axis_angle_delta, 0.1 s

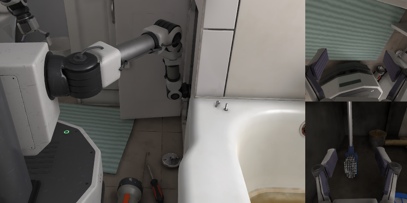R 452 -785 231, -1 -100 -6, -100 1 1, 70. L 657 30 367, -9 -28 -96, 2 -96 28, 96. Camera -654 -376 896, 84 -7 -54, -8 -100 1

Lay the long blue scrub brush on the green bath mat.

right position: 0.5 -4.6 -1.3; rotation: 0.35 0.45 0.83 1.0
left position: 0.0 0.0 0.0; rotation: 0.16 0.95 -0.28 0.1
